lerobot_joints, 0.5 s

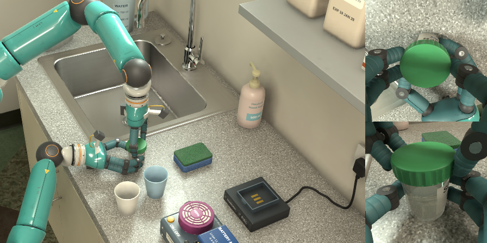R joints 72 3 -62 104 -21 -74 150, 473 239 940, 83 52 -21, 54 -84 1, 38, tips 0 -28 145, 12 27 146, -12 27 146. L joints -42 141 73 99 -65 81 -33, 475 240 980, 0 0 -100, 16 -99 0, 45, tips 0 32 145, 12 -30 146, -12 -31 146. Torso joints 411. Camera 859 -858 2015, -18 75 -63, 96 27 5
{"right_j1.pos": 71.5, "right_j2.pos": 3.1, "right_j3.pos": -62.3, "right_j4.pos": 104.4, "right_j5.pos": -20.9, "right_j6.pos": -73.9, "right_j7.pos": 149.9, "right_grip.pos": 30, "right_thumb_x.pos": 0.0, "right_thumb_y.pos": -28.3, "right_thumb_z.pos": 144.9, "right_index_x.pos": 11.5, "right_index_y.pos": 26.8, "right_index_z.pos": 146.3, "right_middle_x.pos": -11.5, "right_middle_y.pos": 27.3, "right_middle_z.pos": 146.2, "left_j1.pos": -42.4, "left_j2.pos": 141.1, "left_j3.pos": 73.2, "left_j4.pos": 99.1, "left_j5.pos": -64.8, "left_j6.pos": 80.5, "left_j7.pos": -33.4, "left_grip.pos": 36, "left_thumb_x.pos": 0.0, "left_thumb_y.pos": 31.9, "left_thumb_z.pos": 145.4, "left_index_x.pos": 11.5, "left_index_y.pos": -29.9, "left_index_z.pos": 146.1, "left_middle_x.pos": -11.5, "left_middle_y.pos": -31.1, "left_middle_z.pos": 146.0, "t1.pos": 411.2}

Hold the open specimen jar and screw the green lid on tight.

{"right_j1.pos": 71.5, "right_j2.pos": 3.2, "right_j3.pos": -62.2, "right_j4.pos": 104.4, "right_j5.pos": -20.7, "right_j6.pos": -73.7, "right_j7.pos": 150.0, "right_grip.pos": 18, "right_thumb_x.pos": 0.0, "right_thumb_y.pos": -4.9, "right_thumb_z.pos": 136.7, "right_index_x.pos": 11.5, "right_index_y.pos": 8.6, "right_index_z.pos": 141.3, "right_middle_x.pos": -11.5, "right_middle_y.pos": 8.9, "right_middle_z.pos": 141.2, "left_j1.pos": -46.5, "left_j2.pos": 140.4, "left_j3.pos": 78.4, "left_j4.pos": 99.3, "left_j5.pos": -67.0, "left_j6.pos": 82.4, "left_j7.pos": -89.9, "left_grip.pos": 24, "left_thumb_x.pos": 0.0, "left_thumb_y.pos": 6.9, "left_thumb_z.pos": 137.4, "left_index_x.pos": 11.5, "left_index_y.pos": -12.0, "left_index_z.pos": 141.3, "left_middle_x.pos": -11.5, "left_middle_y.pos": -12.5, "left_middle_z.pos": 141.4, "t1.pos": 411.6}
